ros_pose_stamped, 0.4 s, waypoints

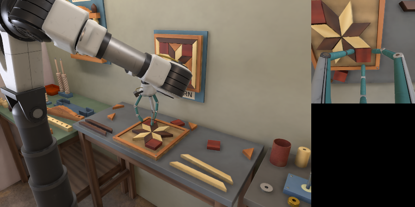R 490 -135 44, 0 0 -100, 52 85 0, 63, tips 0 -40 199, 34 20 200, -30 18 200. Base. Camera -253 -787 563, 71 58 -40, 62 -78 -4
pose: {position: {x: 0.4899, y: -0.1347, z: 0.0436}, orientation: {x: 0.270, y: 0.963, z: 0.002, w: 0.000}}
gripper: {position: 0.0634}
thumb: {thumb_x: 0.0000, thumb_y: -0.0396, thumb_z: 0.1994}
index: {index_x: 0.0342, index_y: 0.0197, index_z: 0.1996}
middle: {middle_x: -0.0304, middle_y: 0.0179, middle_z: 0.1996}
base: {forward: 0.0000, left: 0.0000, turn_left: 0.000}

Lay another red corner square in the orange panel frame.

pose: {position: {x: 0.5870, y: -0.2260, z: 0.0554}, orientation: {x: 0.388, y: 0.903, z: 0.008, w: 0.184}}
gripper: {position: 0.0704}
thumb: {thumb_x: 0.0000, thumb_y: -0.0423, thumb_z: 0.1994}
index: {index_x: 0.0361, index_y: 0.0206, index_z: 0.1996}
middle: {middle_x: -0.0356, middle_y: 0.0207, middle_z: 0.1996}
base: {forward: 0.0000, left: -0.0001, turn_left: 0.000}
